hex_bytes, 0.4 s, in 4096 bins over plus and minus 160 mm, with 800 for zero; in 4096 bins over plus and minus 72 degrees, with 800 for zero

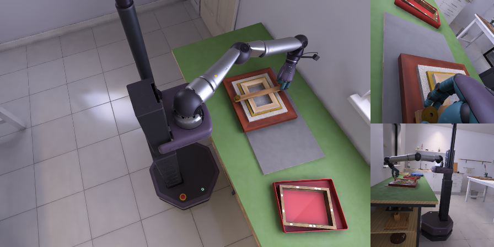R 505 1072 754, 1 100 0, -38 0 -93, 21, tips 15 25 124, 24 60 125, 6 63 125, -10 43 56, -22 41 51. Base. Camera 1989, -4 90 44, 100 4 0

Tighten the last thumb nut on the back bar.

7CD7E380C8017F077CEB281172083A81085B819805872833800800800800800800800800800
